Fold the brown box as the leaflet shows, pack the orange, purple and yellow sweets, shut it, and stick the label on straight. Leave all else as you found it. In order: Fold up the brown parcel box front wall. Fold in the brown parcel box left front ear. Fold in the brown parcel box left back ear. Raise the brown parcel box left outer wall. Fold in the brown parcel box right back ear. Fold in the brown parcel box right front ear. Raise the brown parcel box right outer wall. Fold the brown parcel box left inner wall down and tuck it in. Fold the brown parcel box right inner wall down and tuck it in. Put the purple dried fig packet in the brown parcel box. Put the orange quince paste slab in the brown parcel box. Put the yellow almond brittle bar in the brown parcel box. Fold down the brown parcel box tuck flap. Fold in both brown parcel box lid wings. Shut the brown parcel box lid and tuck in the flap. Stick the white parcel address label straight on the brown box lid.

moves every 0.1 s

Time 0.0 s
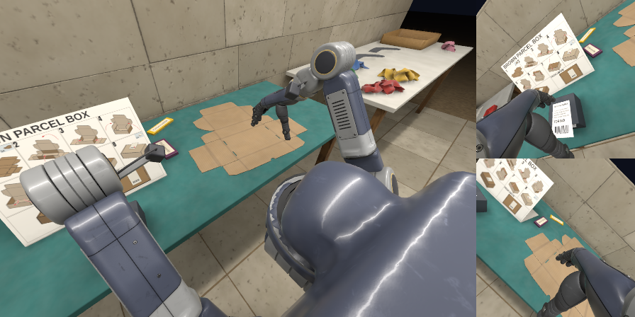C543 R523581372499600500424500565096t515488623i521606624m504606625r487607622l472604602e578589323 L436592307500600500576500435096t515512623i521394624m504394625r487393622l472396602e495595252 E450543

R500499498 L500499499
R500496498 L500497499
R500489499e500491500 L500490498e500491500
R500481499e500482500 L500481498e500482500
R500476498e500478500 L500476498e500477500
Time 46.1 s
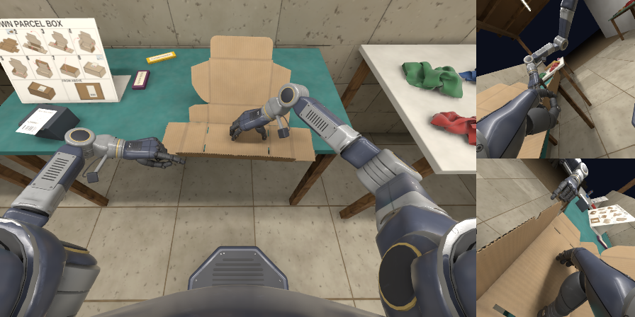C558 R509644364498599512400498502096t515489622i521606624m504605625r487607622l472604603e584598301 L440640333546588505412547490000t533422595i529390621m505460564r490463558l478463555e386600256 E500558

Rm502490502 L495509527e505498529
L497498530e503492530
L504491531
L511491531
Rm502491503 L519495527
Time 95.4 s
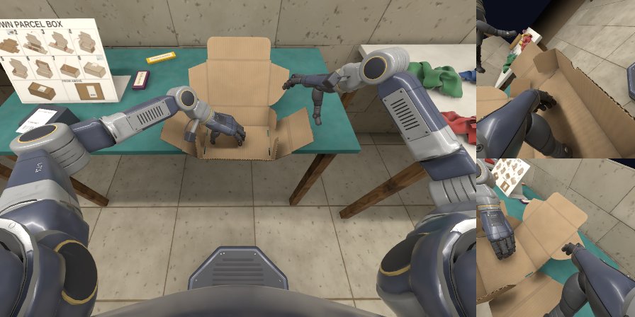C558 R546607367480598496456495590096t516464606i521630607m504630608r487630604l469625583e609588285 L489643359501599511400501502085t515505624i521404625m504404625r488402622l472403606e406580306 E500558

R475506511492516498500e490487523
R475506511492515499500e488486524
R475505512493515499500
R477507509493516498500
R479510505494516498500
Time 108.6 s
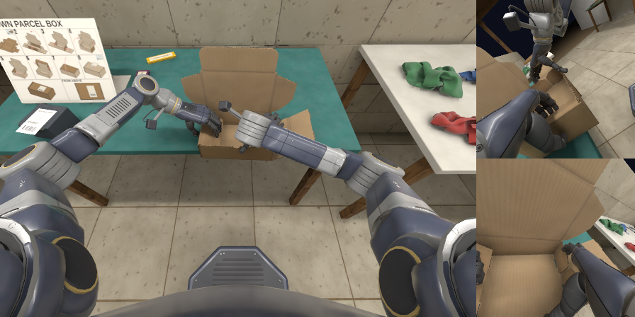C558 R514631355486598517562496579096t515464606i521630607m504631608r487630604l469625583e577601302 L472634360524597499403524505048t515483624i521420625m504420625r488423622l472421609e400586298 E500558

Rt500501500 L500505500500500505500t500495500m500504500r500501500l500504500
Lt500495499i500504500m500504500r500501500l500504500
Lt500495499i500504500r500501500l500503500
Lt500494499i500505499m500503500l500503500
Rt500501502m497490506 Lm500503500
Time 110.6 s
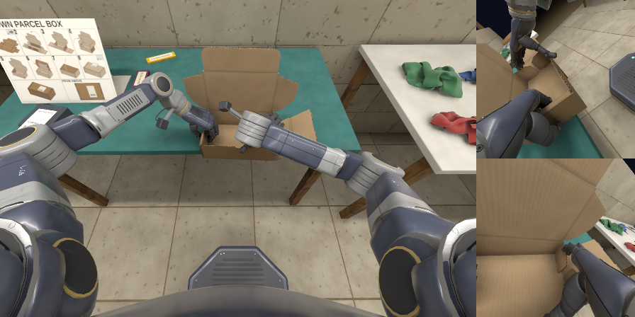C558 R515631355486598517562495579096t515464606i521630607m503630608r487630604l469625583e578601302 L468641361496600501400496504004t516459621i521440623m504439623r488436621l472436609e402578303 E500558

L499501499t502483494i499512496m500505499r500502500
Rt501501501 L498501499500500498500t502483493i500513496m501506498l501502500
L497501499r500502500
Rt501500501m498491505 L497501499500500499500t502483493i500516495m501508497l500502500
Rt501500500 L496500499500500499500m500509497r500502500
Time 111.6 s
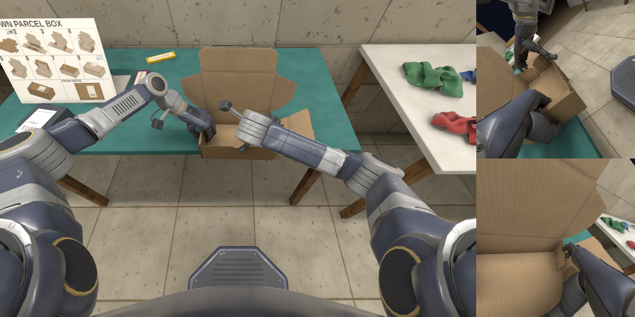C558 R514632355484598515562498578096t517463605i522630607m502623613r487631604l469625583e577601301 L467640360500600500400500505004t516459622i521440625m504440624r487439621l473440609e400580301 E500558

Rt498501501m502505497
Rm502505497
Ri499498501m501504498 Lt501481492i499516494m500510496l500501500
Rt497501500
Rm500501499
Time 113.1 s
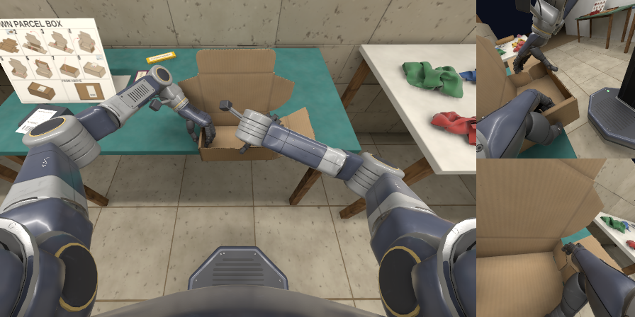C558 R514632355484598514562499578096t513463605i521630607m504631608r487631604l469625583e577601301 L467637353502593463400505508008t515462622i521438626m503439625r487440621l472440609e412579309 E500558

Ri499497502 L501497492487502499500t501497499
Rt501501501 L501498493490502500500t501497499m500501499
L501499496495501500500t501496499i499504498
hold
Rt501501501 Lt501504502i500501500m501499501r500500501
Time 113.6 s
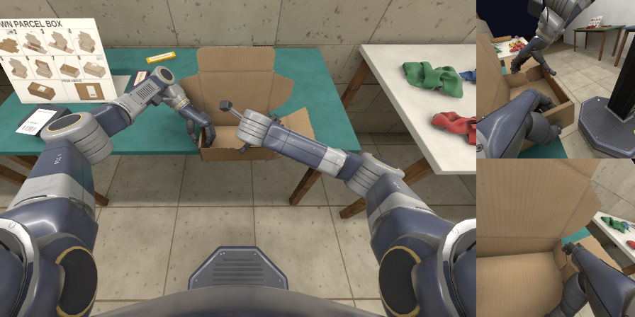C558 R514632355484598514562498579096t514463605i521630607m504631608r487631604l469625583e578601301 L467636351501587450401507510007t515462622i520439625m503440624r487441621l472440609e418579312 E500558

Lt501498500i500503500m501500501r500503501l500502500
Lt502488496i500508498m501503499
Lt503477490i500515495m501506497
Lt503476488i500515494m500506497
Lt503476489i499515494m500506498r500501500l500501500
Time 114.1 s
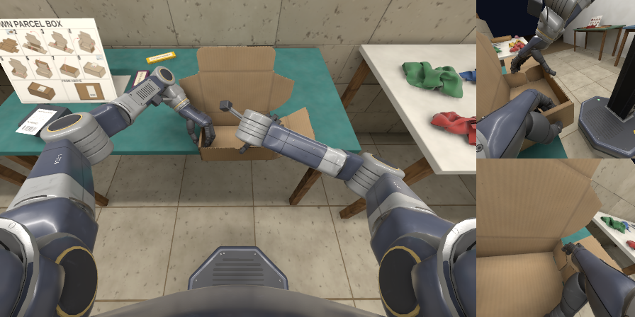C558 R514632355484598514562498579096t515463605i521630607m504631608r487631604l469625583e578601301 L467637351501587450401507510003t516460622i521440625m504442624r487443622l473442609e418579311 E500558

Li499516494r500502500
Lr501504498
Rt501501501 Lm500506498r501505498l500501500
Li499516494
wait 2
Ri498497502 L501502499t502481492i499513495m501504498r500502499
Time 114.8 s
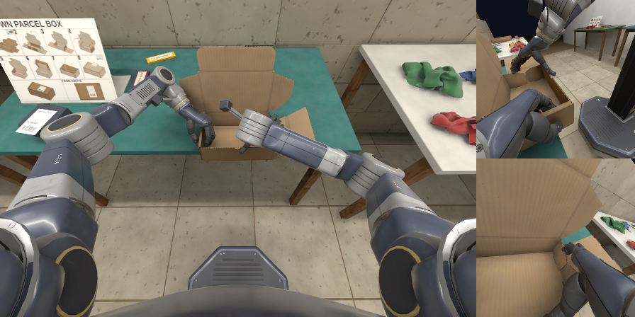C558 R514632355484598514562498579096t515463605i521630607m504631608r487631604l469625583e578601301 L467637351502587450401507510003t516460623i521441625m504442624r488445621l473443609e418579311 E500558

L501505499t501484493i500511496
L501508499t501486495i500510497m501503499
Rt500501501 L500512499t500488495i500509497m500502499r500501500
L500515498t499489496m500502500
Ri499498502 L500516498i499508497
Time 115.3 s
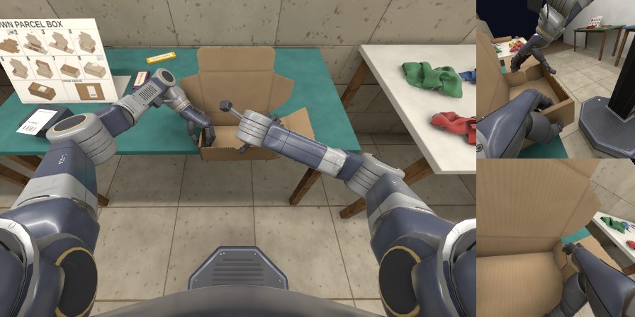C558 R514632355484598515562498579096t515463606i520630607m504631608r487631604l469625583e578601302 L467639351502587450401508510004t518460623i521441625m504442624r488444621l473443609e419581312 E500558

L500516498t499489497
Ri500498502 L500518498t498489496
Rm501499501 L500518498t498489496i500507498m500501499
L499519497r500501500
Rm500499500 Lt497489496i500506498
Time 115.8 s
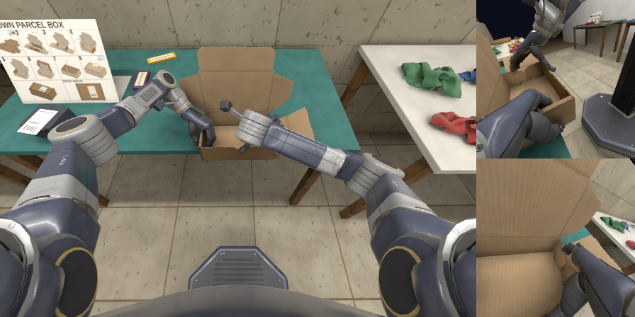C558 R514632356484598515562498578096t515463606i521630608m504631608r487631604l469625583e577601303 L468641353502589454401508511004t520462623i521442625m505443624r488445621l472443609e419581313 E500558

Rt499501501
Ri499498501 Lr500501499
hold
R500503501t499501500 Lt497490497
R500494501e500494505 L499511494492498501500t498496499i500502499
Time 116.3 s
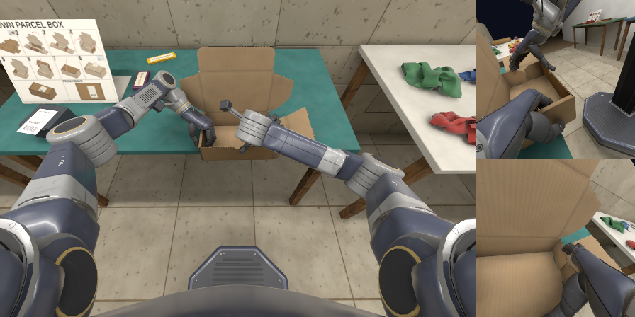C558 R514632356484598514562498578096t515463606i521629608m504630608r487631604l469625583e577601303 L467641353502590456401508511004t520462623i521442625m504443624r488446621l472443609e419581313 E500558

R500481501e499489509 L500505492492496501500t500501500i500499500m500499500r500500501
R502472501500498500500i500500499e501487509 L501499490493495501500t500501500i500498500m500498500r500498501l500498500
R504469499500495500500t500499500i501501498 L501494488494495501500t501502499i500496500m500496500r500496500l500496500
R511468497501491500500 L501493489t501503499i500496500m500495500r500495500l500495500e494498498
R517468497502486501500i501502499 Lt499509500i500492501m500491501r500487500l500487500
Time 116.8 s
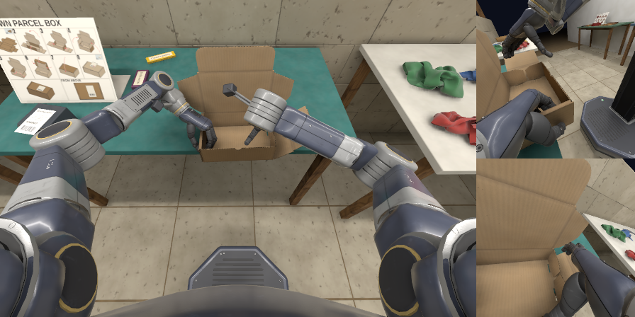C559 R518616354483598514554498584096t515464606i521629607m504630608r487631604l469625583e581595304 L468638348503587451400507505013t520466623i521438625m504439624r488441621l472439609e413581308 E500558

R522472498502482501500i500501500 L500495498501498499500t497509501m500492501r500488500
R523476499502481501500 L500491500506497499500t496508501r500491500l501491500
R522479499502482501500e532494480 L499484501512497500500t496504501i500498500
R521482498502482501500e530494478 L499479502517497500500m500499501
R522485497502482500500 L500474503518497501500
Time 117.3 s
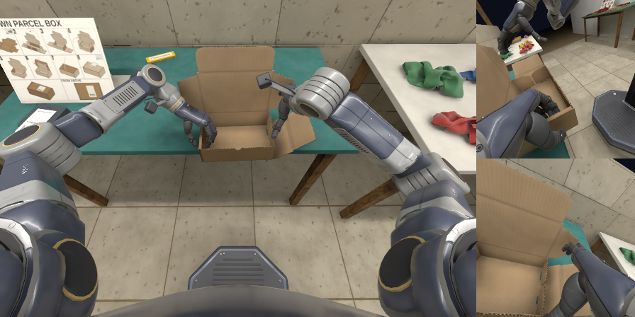C558 R529604354477597510521495598096t515463606i521630607m504630608r487631604l469625583e598591294 L468631350506595470400506501029t515475624i521432625m504431625r488431621l473428609e404579303 E500558

R523488497503483499500 L500469505517497502500i500499500
R524491496503483499500 L500471506515497502500e485483493
R525493496503482498500 L501475506513498501500t500501500m500499500r500499500l500499500e489484495
R526495495504482498500 L508485505510499501500t500509500i500491500m500491500r500490500l500491500
R526497495504482498500 L517495505508500501500t500518500i500483500m500486500r500484500l500483500
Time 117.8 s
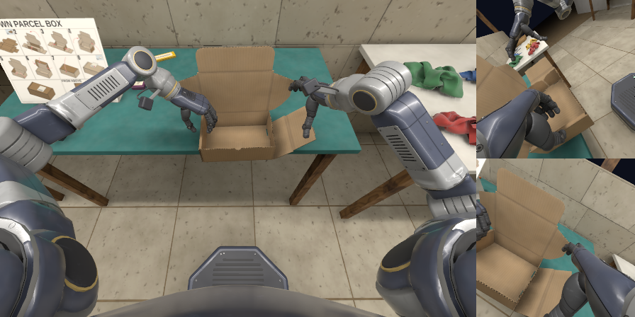C558 R541600352477597509491489599096t515463606i521630607m504630608r487631604l469625583e609592279 L469619354503600492400503499033t515477625i521429625m504429626r488428622l473426609e396571299 E500558

R526498495504482497500 L528502507508500501500t500525500i500476500m500480500r500476500l500478497
R527499495504483497500 L535505508510500502500t500520500i500480500m500482500r500481500l500483496e515499513
R527500495504483498500 L534509508510500502500m500485500r500488500e515497513
R526502496504482498500 L528512507508500501500m500492499
R525504496505482498500 L519518505505500500500
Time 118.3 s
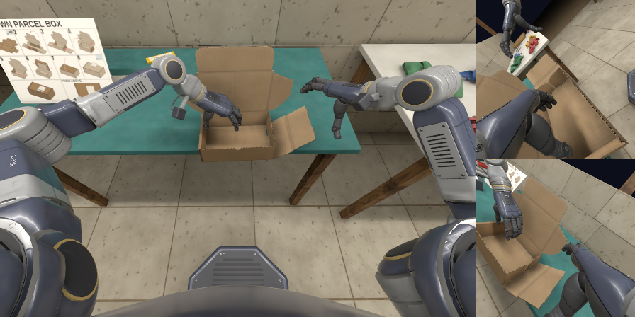C558 R555600350478597509459483589096t515463606i521630607m504630608r487631604l469625583e614594266 L485623359500600508400500499084t515503625i521403626m504404626r487403622l472403606e403571305 E500558

R525506497506483499500e501506485 L512524503
R524509497506484500500e499507487 L507524502501500500500
R524512498506484501500e496509491 L504519501
R524514499507483501500e495509494 L501512500
R525515499508483501500
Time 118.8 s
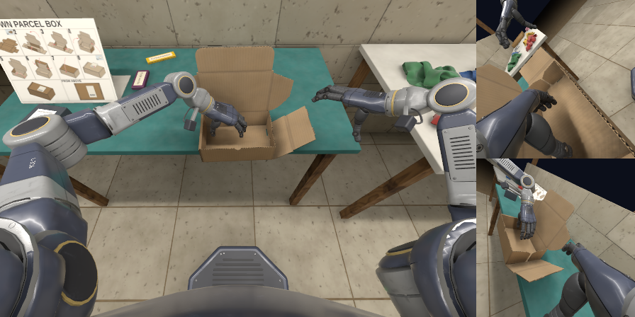C558 R570607350473595514432471567096t515463606i521630607m504630608r487631604l469625583e612599259 L489634361500599510400500499084t515503625i521403626m504403625r487403622l472403606e407576307 E500558

R525515499508484501500 L500500499
R524515499507484501500
R521513499506485501500
R517511499505488501500
R510506499503493500500
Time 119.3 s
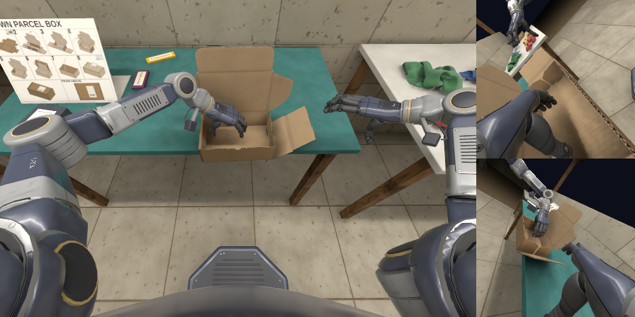C558 R581614350466593517418462544096t515463606i521630607m504630608r487631604l469625583e611600261 L489634361500599510400500499084t515503625i521403626m504403625r487403622l472403606e407576306 E500558

R503502499
hold
R499499499500500500500
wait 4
R499499498 L498499499
hold
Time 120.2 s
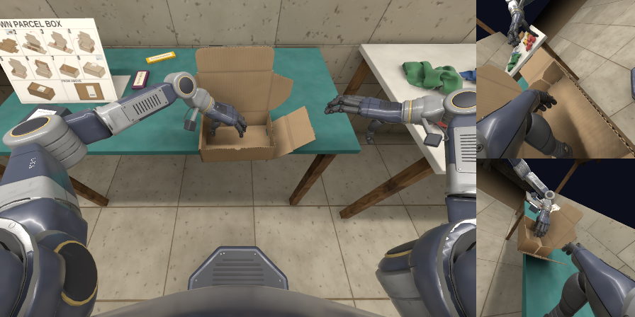C558 R582614350466593517418462543096t515463606i521630607m504630608r487631604l469625583e611600262 L489634361500599510400500499084t515503625i521403626m504403625r487403622l472403606e406576306 E500558

hold
L499507498500499500500
R500499499 L499514497500498500500
L499518497500498500500
L499517497501498500500
